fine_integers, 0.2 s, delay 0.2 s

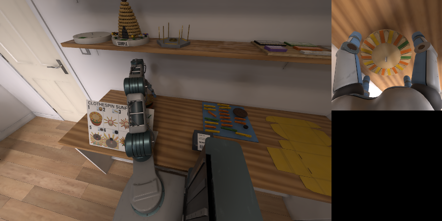R 291 -610 120, 0 1 -100, 96 27 0, 160, tips 0 -93 158, 93 0 158, 0 93 158, -93 0 158. Base. Head -78 44. Camera -43 82 675, 15 -70 -69, -98 -21 0
29105,-60981,12038,-18992,-24959,-51,16040,0,-9334,15753,9327,0,15755,0,9316,15760,-9322,0,15758,0,0,0,-13615,7671

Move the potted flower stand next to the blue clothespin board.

29098,-61145,9326,-18989,-25019,-43,16040,0,-9326,15756,9309,0,15763,0,9309,15763,-9309,0,15763,17,0,5,-13602,7672
